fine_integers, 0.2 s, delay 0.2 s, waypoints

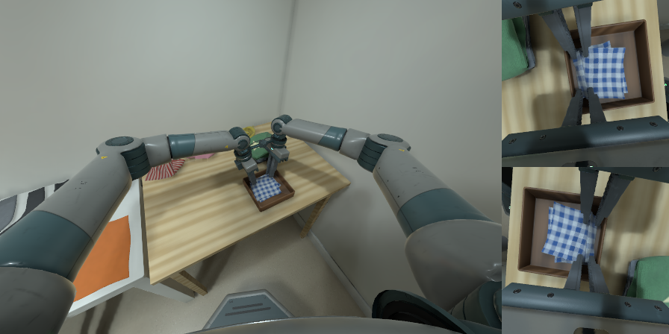R 665 -165 35, -12 13 -98, 93 36 -7, 14. L 632 -75 35, 2 -21 -98, -94 -34 6, 14. Base. Camera 137 -10 661, 68 -8 -73, -11 -99 0
66472,-16454,3500,-16871,-24371,-591,1440,63217,-7522,3457,24387,-16905,2023,1366,0,0,0

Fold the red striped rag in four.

66690,-16799,6045,-16945,-24239,-642,1439,63206,-7277,6084,24309,-16902,1892,1366,-2,4,-2
